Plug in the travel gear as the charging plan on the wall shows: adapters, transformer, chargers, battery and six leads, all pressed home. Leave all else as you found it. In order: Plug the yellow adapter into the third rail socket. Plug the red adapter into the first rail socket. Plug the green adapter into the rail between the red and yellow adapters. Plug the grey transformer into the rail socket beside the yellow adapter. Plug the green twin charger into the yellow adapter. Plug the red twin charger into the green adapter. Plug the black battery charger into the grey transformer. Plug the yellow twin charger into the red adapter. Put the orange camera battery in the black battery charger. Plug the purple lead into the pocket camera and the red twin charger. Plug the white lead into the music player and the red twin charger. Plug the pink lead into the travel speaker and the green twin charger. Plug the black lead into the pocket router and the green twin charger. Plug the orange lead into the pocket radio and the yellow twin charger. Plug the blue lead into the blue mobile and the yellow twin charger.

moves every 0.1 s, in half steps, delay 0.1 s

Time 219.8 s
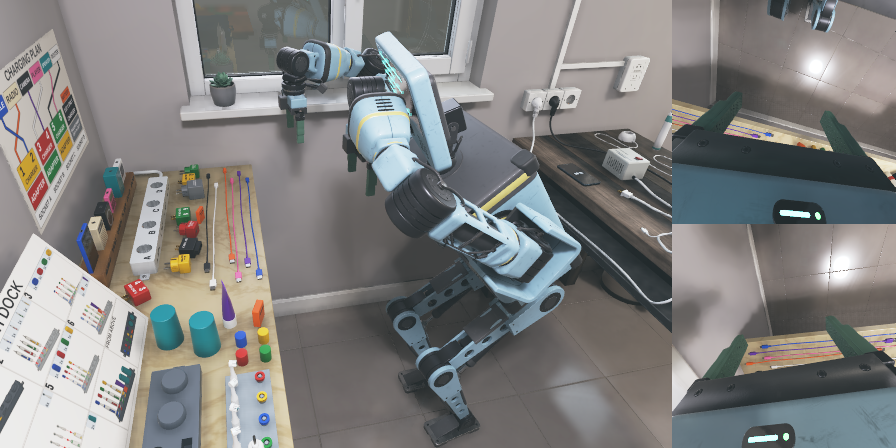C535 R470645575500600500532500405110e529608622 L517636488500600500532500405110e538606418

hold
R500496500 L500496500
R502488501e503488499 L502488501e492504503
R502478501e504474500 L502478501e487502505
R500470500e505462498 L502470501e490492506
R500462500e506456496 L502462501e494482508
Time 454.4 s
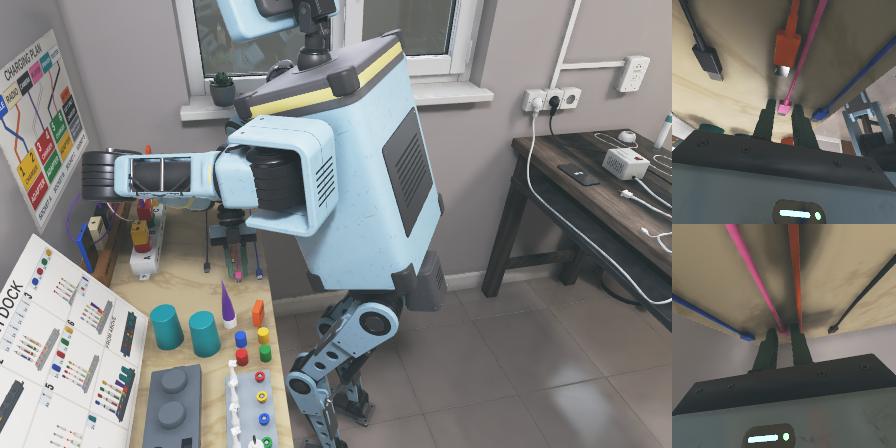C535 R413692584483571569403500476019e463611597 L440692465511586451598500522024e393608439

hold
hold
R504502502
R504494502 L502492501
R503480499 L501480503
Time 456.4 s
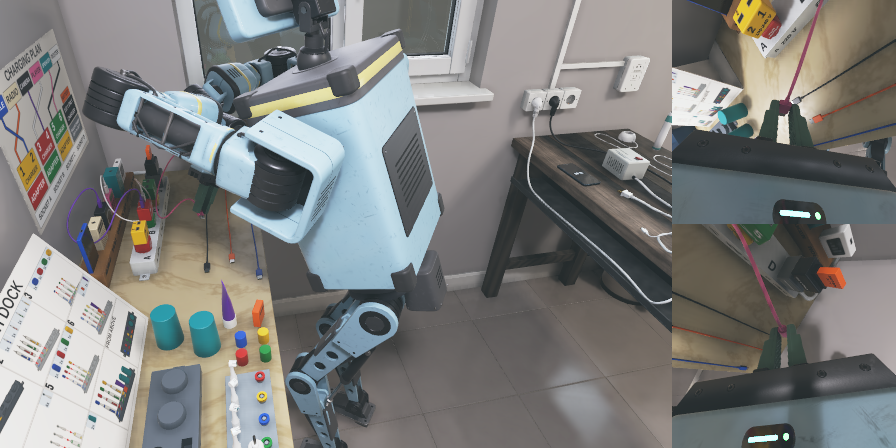C535 R382652554453583530429444544010e460602595 L412658490458582461541556572015e401574455

R396490454439536535500 L432488558538468560500
R396496458434534530500 L432490558543468558500
R395498465434534526500 L435488557546470556500
R394504476434532521500 L434488559548474552500e520506536
R398510486439530517500 L435490557547480549500e519506534
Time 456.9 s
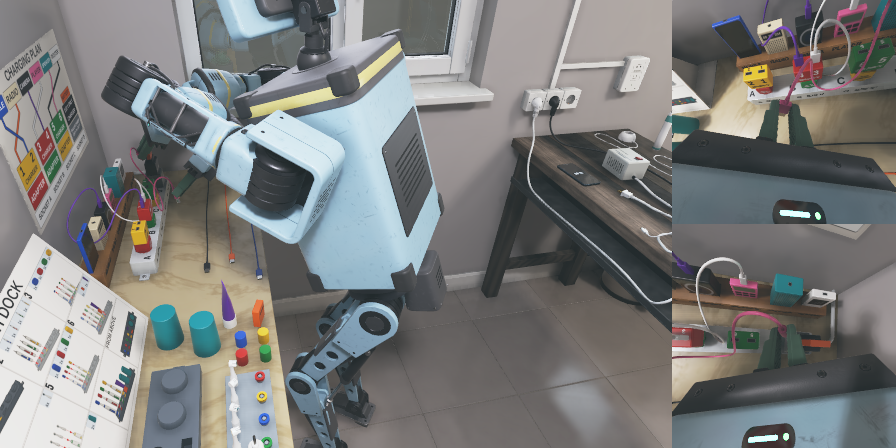C535 R351650543437577495466477591010e454613586 L392655507426562474488526596015e406574465

R407518499449524513500 L441492554543484541500
R420518506462516510500 L448494548534488530500
R441516507477510507500 L460496536520494519500
R462512506489506504500 L473500523511498510500
R480506504 L489500510
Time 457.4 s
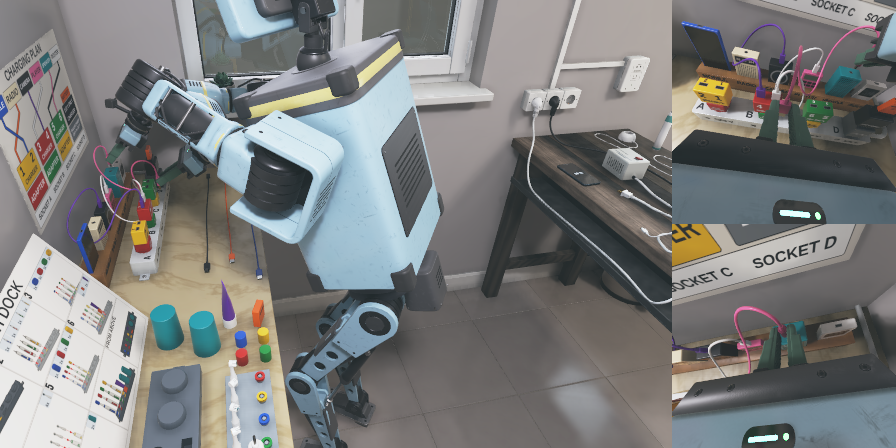C535 R335654544431571484478500597010e448617573 L381653517416550480477500597015e408577471

L496500503
R500500500
hold
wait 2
R500502500
R502508501
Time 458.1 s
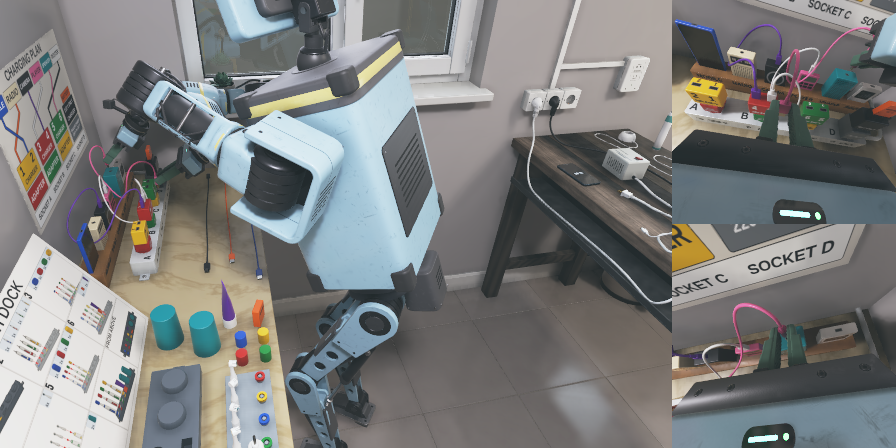C535 R335654544431571484478500597010e448617573 L381653517416550480478500597015e408578470

R504512502502500501500
R504512502
R502510501
R502512501
R500512500
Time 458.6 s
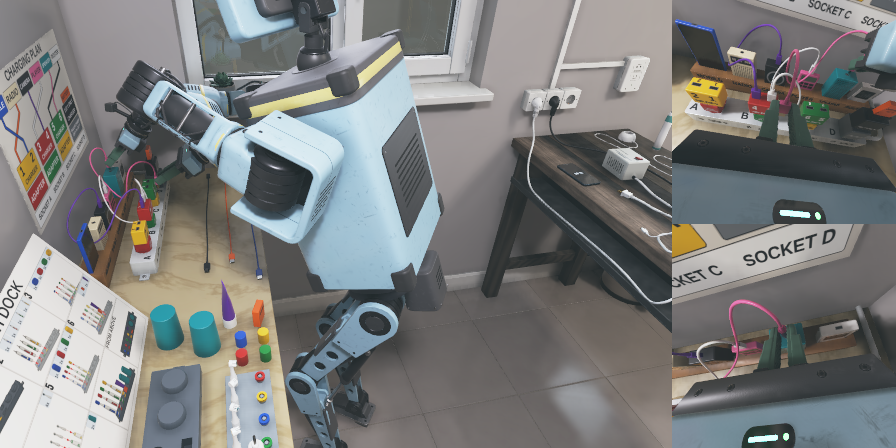C535 R335657545431570485478499597010e448619573 L381653517416550480478500597015e408578470

R500512500
R500512500503500499500
R500516500
R500518500
R502522501
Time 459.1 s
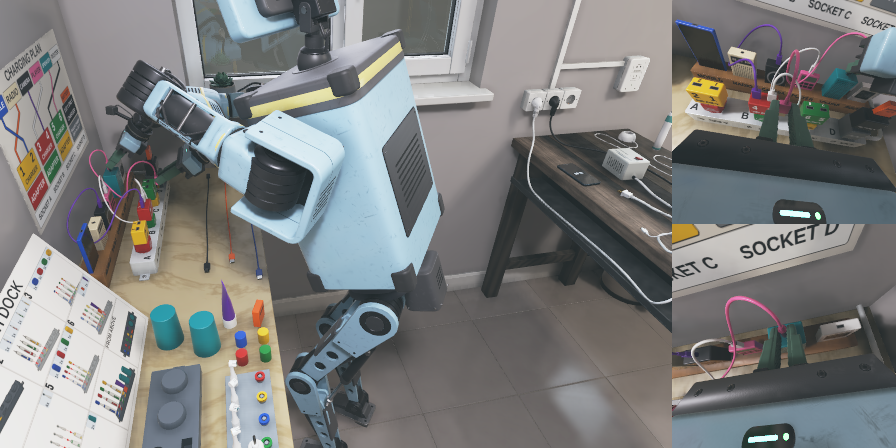C535 R335659545430570485478498597010e449620573 L381653517416550480478500597015e408578471

R501526503499500497500
R499530502
R500530500
R502530501
R502532501
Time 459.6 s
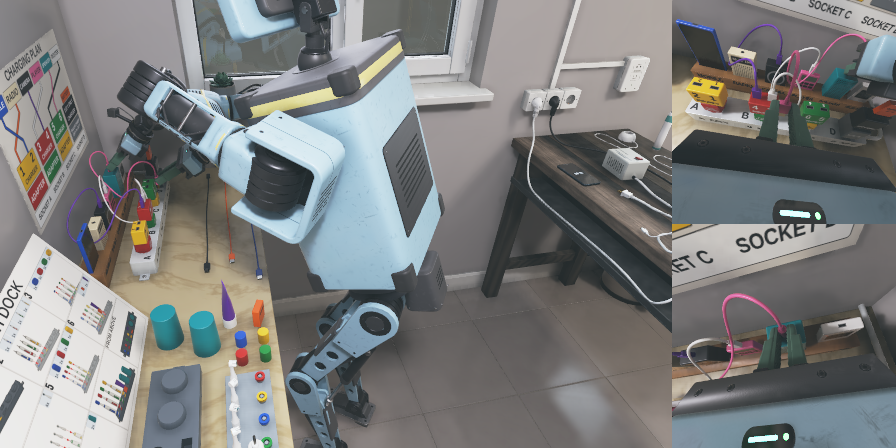C535 R335660545429569485477498597010e449621573 L381653517416550480478500597015e408578471

R497502501501500498500
R497504501500500496500
L497500501
R502504501
hold
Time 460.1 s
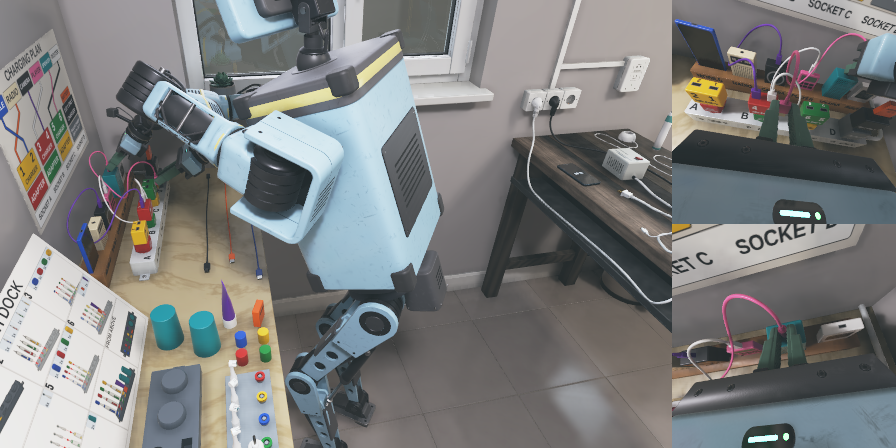C535 R335660545430570485477499597010e449621573 L381654517416550480478500597015e408578470

hold
R500504500501500498510
R500504500502500496509
hold
hold
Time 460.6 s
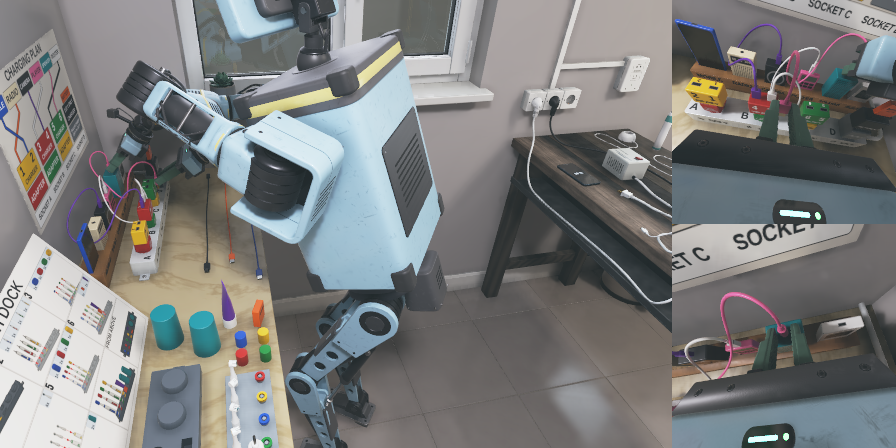C535 R335660545431571485477498597019e448620572 L381654517416550480478500597015e408578471

hold
L500500500
R502500501
R504494500
R510486503
R518474504502498501500
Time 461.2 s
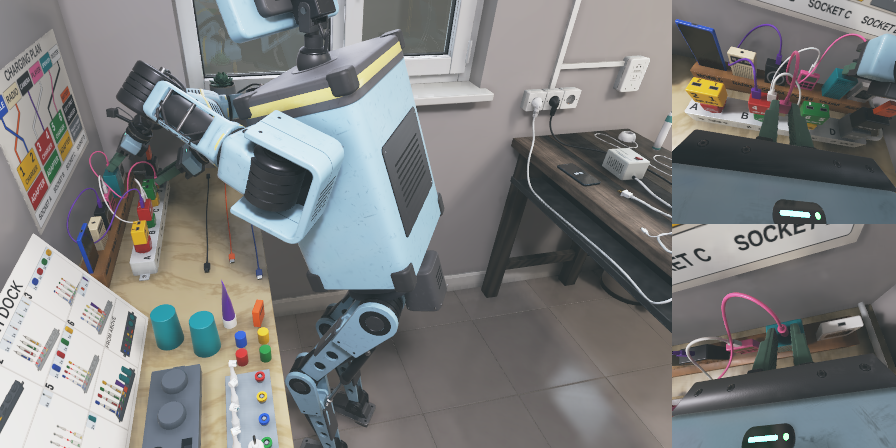C535 R336660545431571485477498597019e449620574 L381653517416550480478500597015e408578470

R528464511504496500500
R545456522515488501500
R560454531528480502500
R578456545540468504500
R591456555554458504500
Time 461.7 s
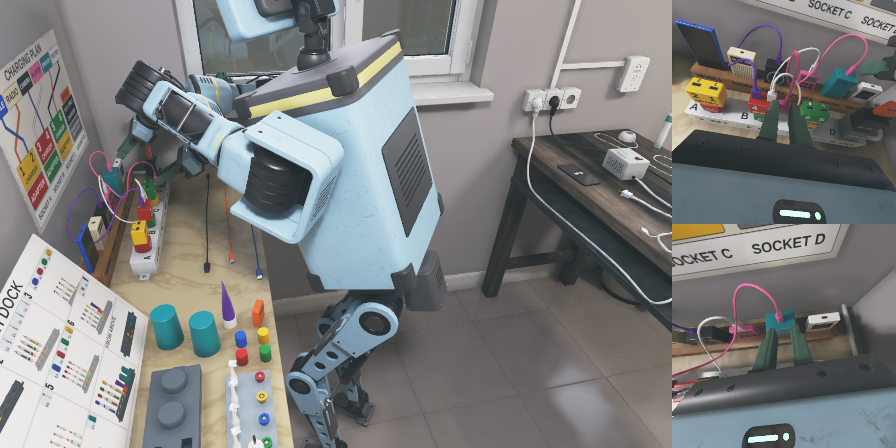C535 R350647552431571489464478591019e458615590 L381653517416550481478500597015e408578470

R598458563561452503500
R602462565564448502500
R604464566564446500500
R605462568566446496500
R605462568566448496500e591446555 L496500505
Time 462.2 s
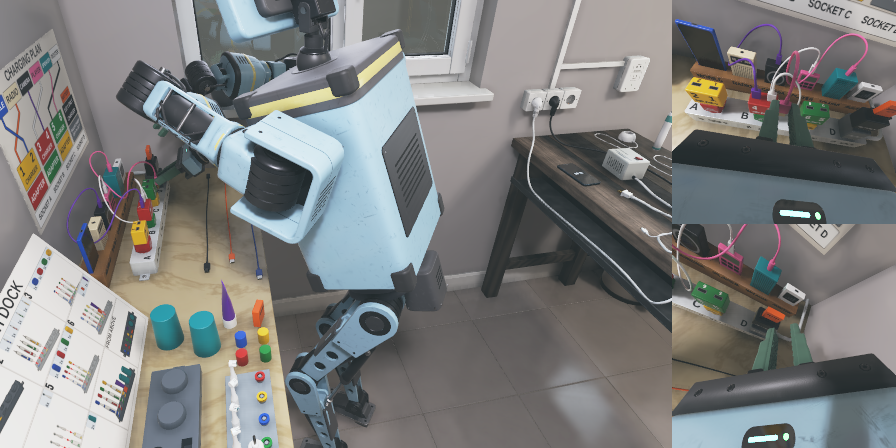C535 R374637567431573499435439546019e480604611 L381653517416550480478500597015e408578470

R606464567565446494500 L489500510e493516497
R604464566566446492500 L475504524e490532497
R603466567565446489500 L460510536e497536507
R603462567564448487500 L451508545e504534515
R607464569565448485500 L451514545e501546512
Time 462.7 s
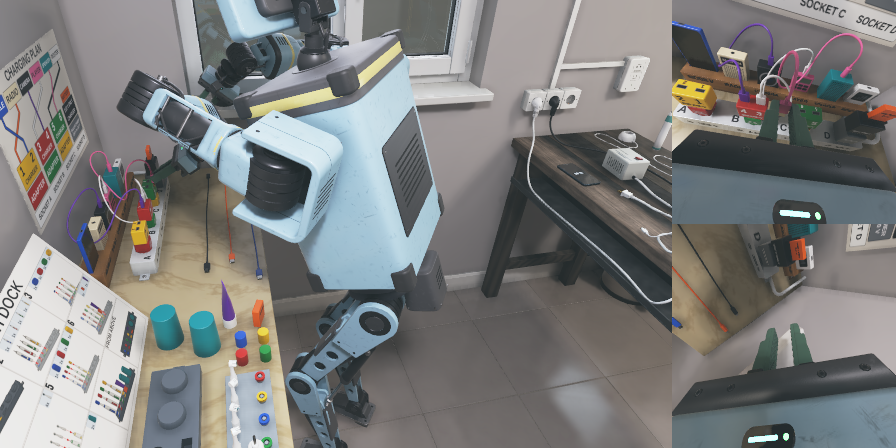C535 R405626588433573513428441464019e507593622 L373655524416551480477501597015e407585472

R605462568563446484500 L462512537e502542510
R605464568562446481500 L474510525e502534505
R605466568560450482500 L487506514e499520502
R604466566554456484500
R592470558541466484500
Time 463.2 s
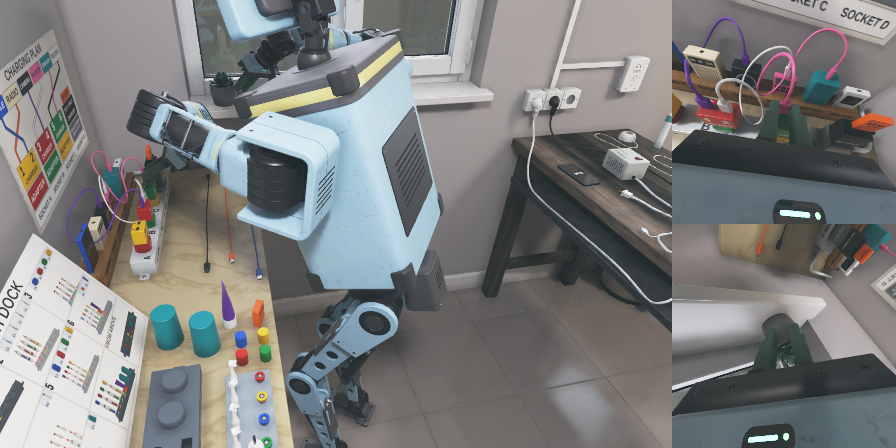C535 R430617604435572523449481416019e540593621 L366657530416551480477501597015e408593473

R578472551529476490500
R555482538516486494500
R535488524
R516494512501500498500
L500500500
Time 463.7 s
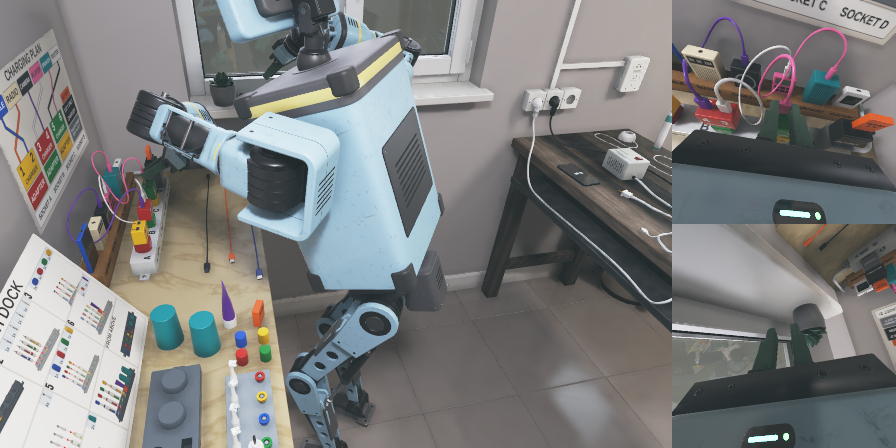C535 R447612615435571527462501407019e554596616 L366657530416551480477500597015e408592473

hold
hold
hold
L503504499
L504508497501500503500
L504510495
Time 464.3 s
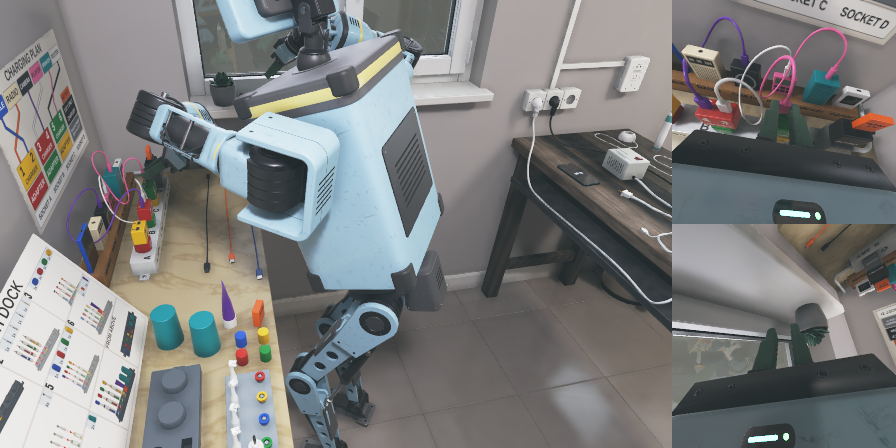C535 R447612615436572527462501408019e554596616 L367657529416550480477500597015e408593473

L504510495
L502510496
L501512498
L500512500
L500514500
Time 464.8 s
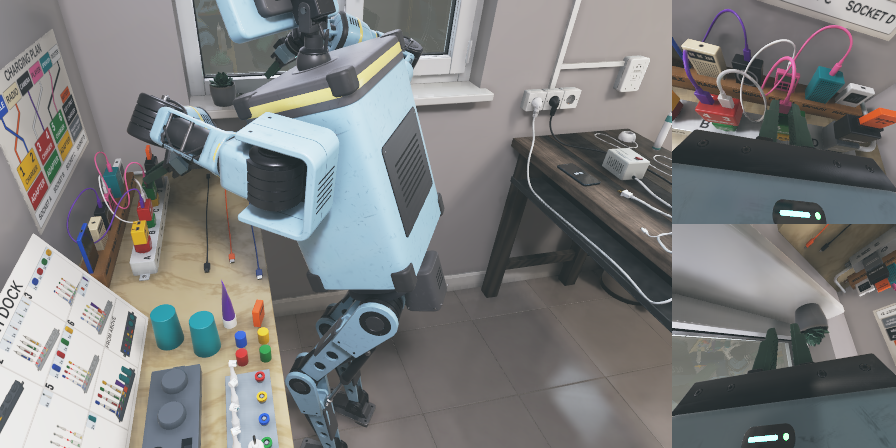C535 R447612615436572527462501408019e554596616 L367660529415549480477500597015e408594473

R500502500 L502518501
L502522501
L500526500500500496500
L500530500e497524496
L497502501499500497500e499498497
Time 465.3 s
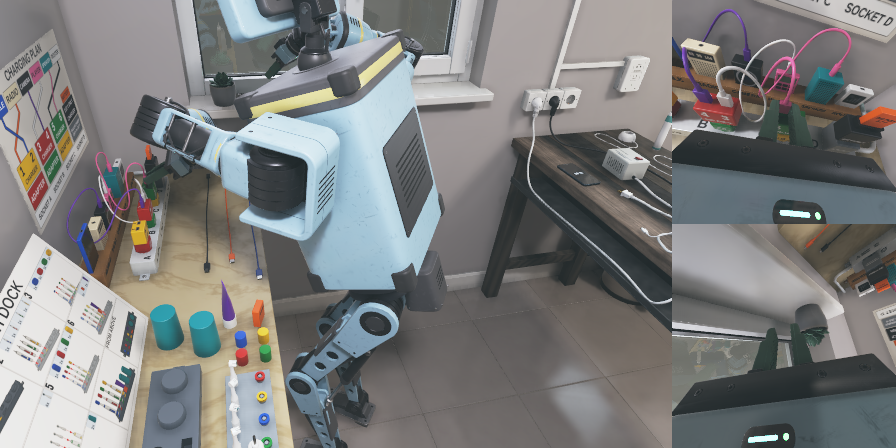C535 R447612615436572527462501408019e554596616 L367660529414546480477498597015e408596474

L498502499499500493500
L498502499500500496500
hold
hold
hold
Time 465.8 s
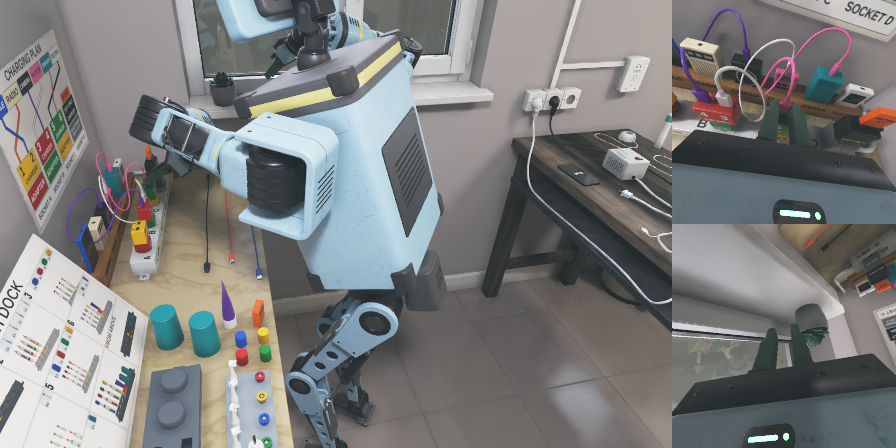C535 R447612615436572527462501408019e554596616 L367660529415548480477499597015e408595474

L500502500500500496500
L500504500
L500504500
R500502500
hold
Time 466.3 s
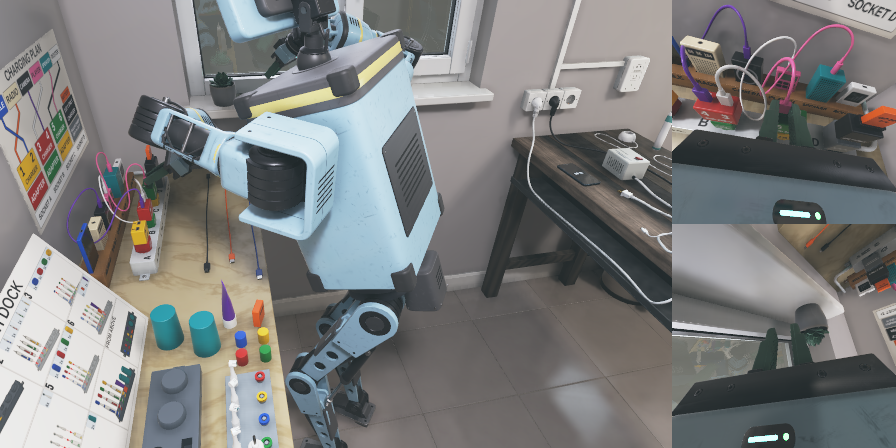C535 R447612615436572527462501408019e554596616 L367661529415550480477499597015e408595473

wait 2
L498500499
L498496499500500500500
L499498497
hold
L499504502
L498504504
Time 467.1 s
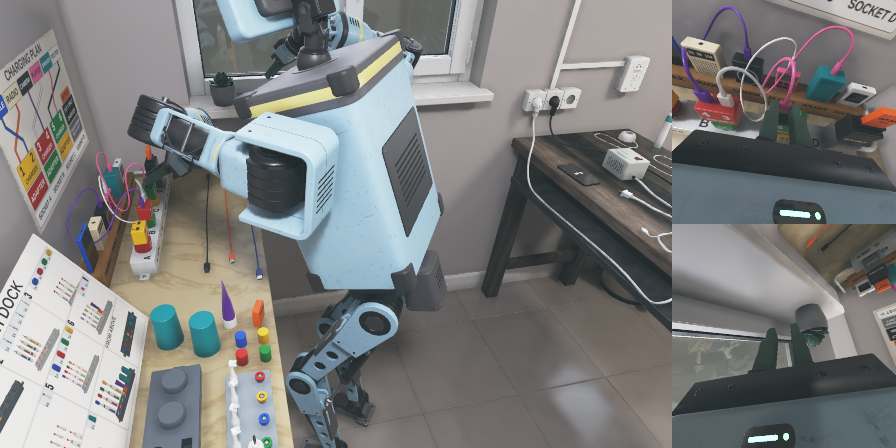C535 R447612615436572527462501408019e554596616 L367660528415550480477499597015e408595473

hold
L498502499
L497504496
L500504496
L502504496
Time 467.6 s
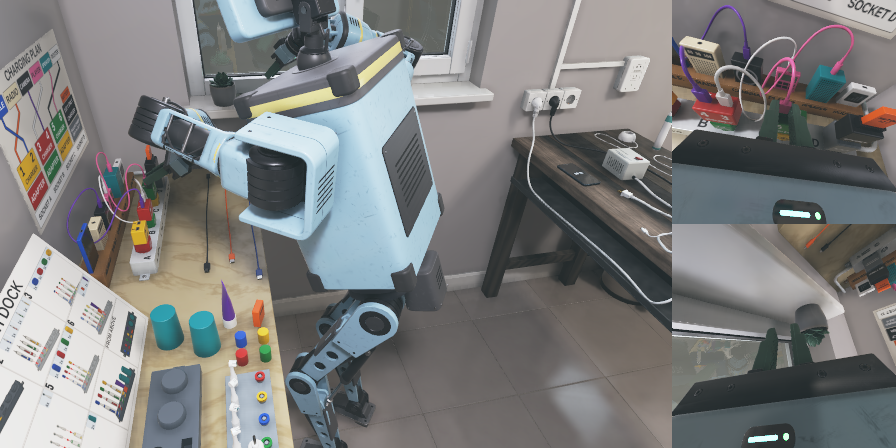C535 R447612615436572527462501408019e554596616 L367661529415549481477499597015e408595473

L504502497
L503504499
L501504503
hold
L498504504
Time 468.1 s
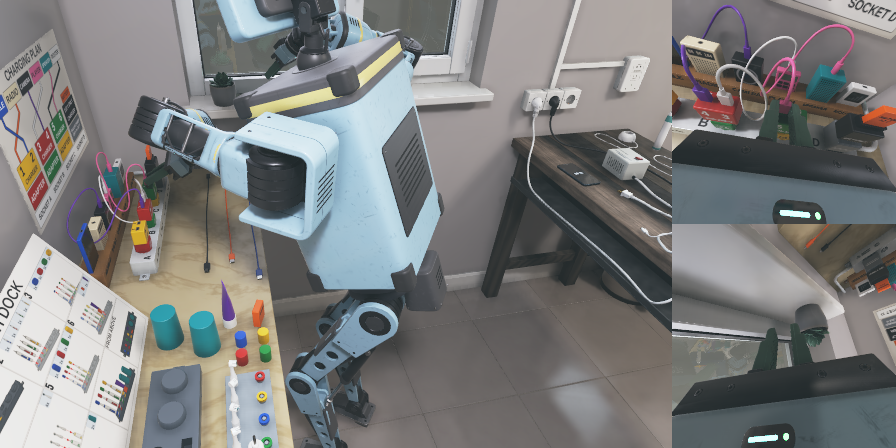C535 R447612615436572527462501408019e554596616 L368661529415549480477499597015e408595474

L497506501
L498508499
L501512498
L501516498
L501518498
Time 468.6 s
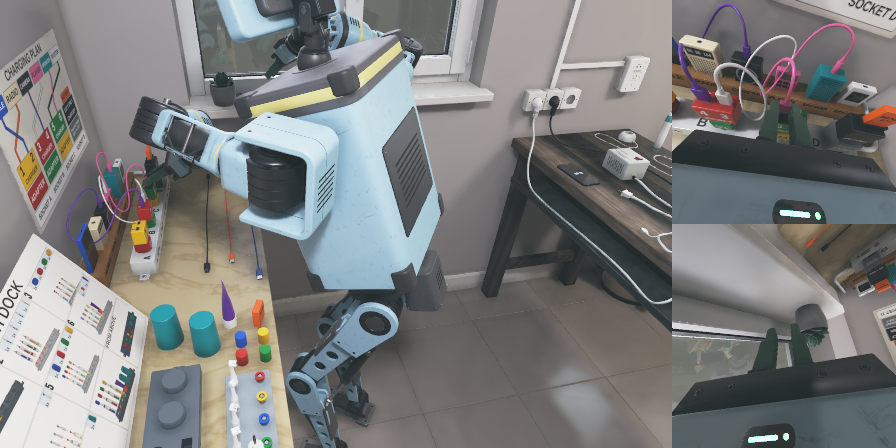C535 R447612615436572527462501408019e554596616 L367662529415548480477499597015e408596474

L501520498
L500524500
L500526500
L501524498
L501530498
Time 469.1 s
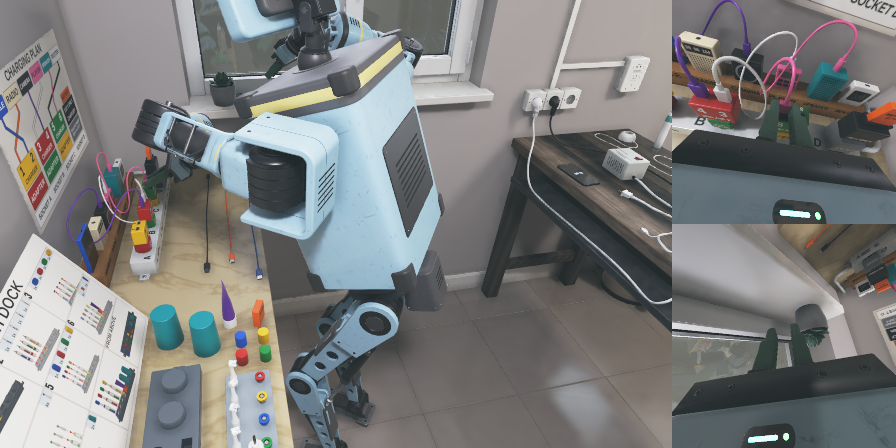C535 R447612615436572527462501408019e554596616 L367663529414547480477499597015e409598474

L500534500e496526494
L498502499500500496500e497496496
R495502502 L498502499
hold
L501504498499500497500
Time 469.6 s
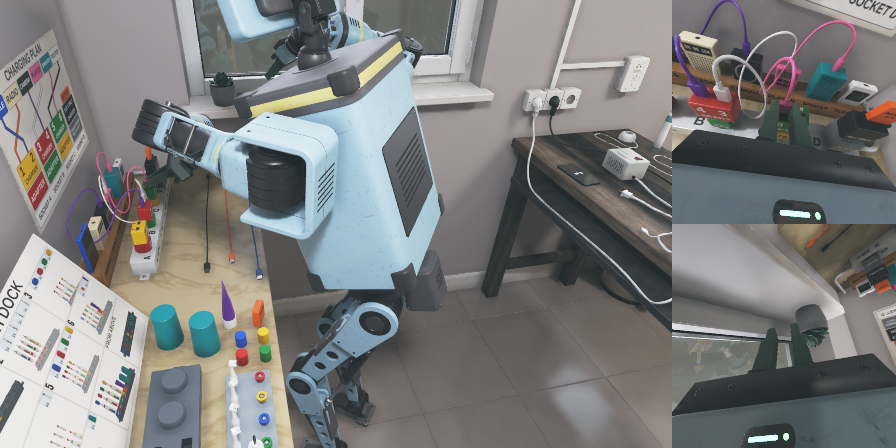C535 R447612615436572527462501408019e554596616 L367663529414548480477499597015e408597474

hold
hold
hold
L500500500500500500500
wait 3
L498500499500500500510
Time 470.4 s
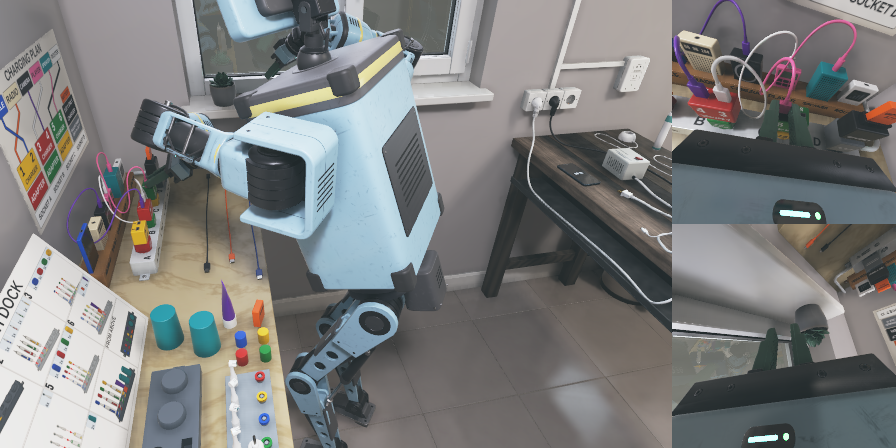C535 R447612615436572527462501408019e554596616 L367663529414548481477499597015e408597474

L498500499500500500504
hold
hold
L502500501
L506498501499500497500
